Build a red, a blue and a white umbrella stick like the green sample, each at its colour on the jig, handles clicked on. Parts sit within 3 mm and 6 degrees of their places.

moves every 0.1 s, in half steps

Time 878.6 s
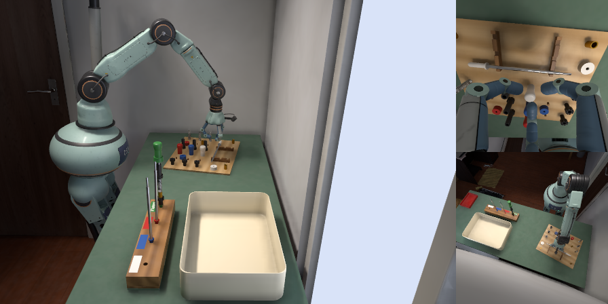C524 R490670662496600504443501418032t500476632i521512633m479512633e434544643

R521516537492514501500
R511508517
hold
R500500500
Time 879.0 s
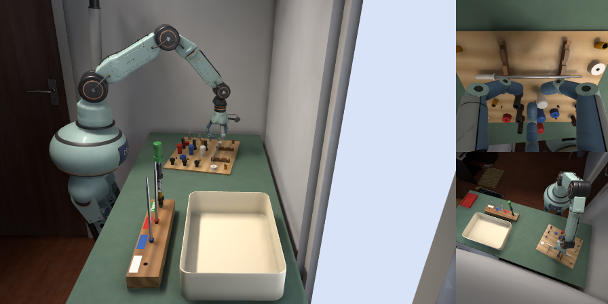C524 R493672667495600501438498422032t500476632i521512633m479512633e436549647

R500500500500500500500
R500500500
R500502500t500501500i499500500
R497514499t500503499i496498498m504498498
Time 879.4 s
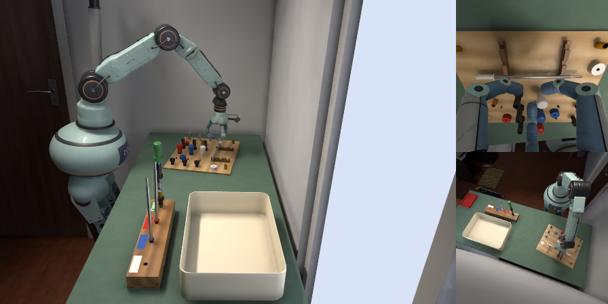C524 R493672667495600501438498422032t500476632i521512633m479512633e436549647

R497528499499500498500t500501500i499500500m501500500
R498540501500500496500t500503499i496498498m504498498
R498548501500500494500t500500501i501500501m500500501
R497552499500500494500
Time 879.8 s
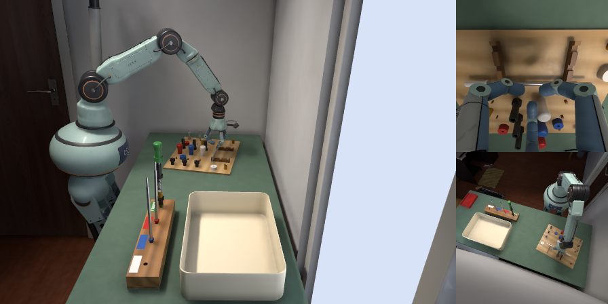C524 R492680667498600500438499422026t500479632i518510631m482511631e439553648

R498550501
R500542500499500498500t500499500
R500532500
R500518500
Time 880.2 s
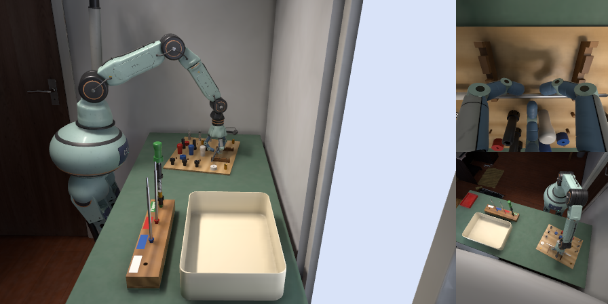C524 R492690667500600500438500422029t500478633i519511633m481511633e441559650

hold
hold
Rt500505500i496498500m504497500
hold
Rt500505500i495498500m504497500
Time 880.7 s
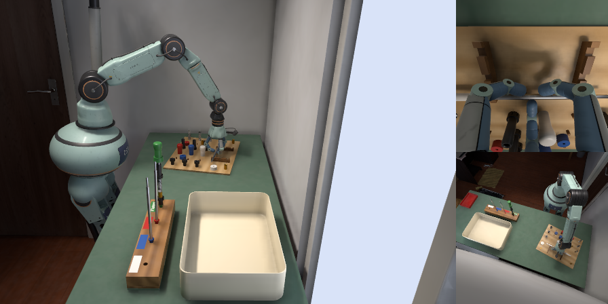C524 R492690667500600500438500422021t500482633i516509633m484509633e442559650

Rt500504500i495498500m504498500
Rt500504500i496498500m504498500
Ri496497500m504498500
Rt500504500i496497500m505497500
